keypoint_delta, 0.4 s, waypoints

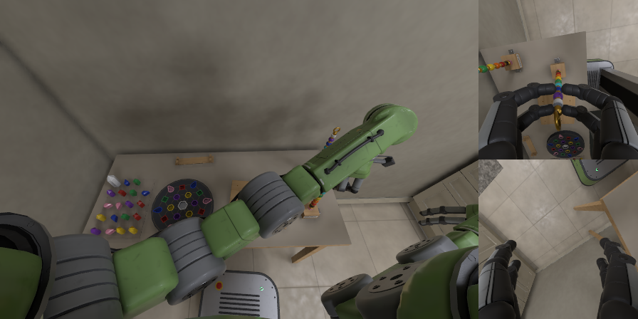R 644 594 157, 0 100 0, -83 0 56, 126, tips 18 -74 147, 18 74 147, -18 74 147, -18 -74 147. L 318 535 298, 1 100 1, -15 1 -99, 6, tips 18 11 131, 18 -11 130, -18 -13 132, -18 13 131. Base. Camera 813, 0 81 58, 100 0 0

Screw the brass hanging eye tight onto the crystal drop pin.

R500500500 L490501488476500510523500487t500500500i500500500m500504499r500497499 B500500500
